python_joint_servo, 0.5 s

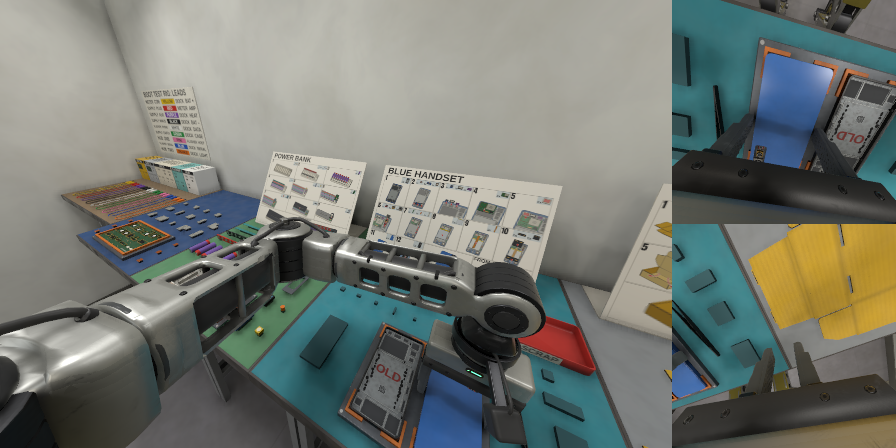R joints 109 71 -106 132 -84 87 -109, 321 -258 84, 0 0 -100, -19 -98 0, 28. L joints 79 12 -85 102 81 -95 -92, 364 -19 31, -1 1 -100, 1 100 1, 82. Torso joints 319. Base. Camera 119 46 421, 77 45 -46, 50 -87 0
right.servo_j([1.900, 1.242, -1.853, 2.307, -1.471, 1.522, -1.907])
right.gripper.move(0.028)
left.servo_j([1.386, 0.216, -1.487, 1.782, 1.408, -1.658, -1.599])
left.gripper.move(0.082)
torso.move(0.319)
base.move(0.000, 0.000, 0.000)

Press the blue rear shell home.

left.servo_j([1.385, 0.347, -1.470, 1.884, 1.420, -1.666, -1.629])
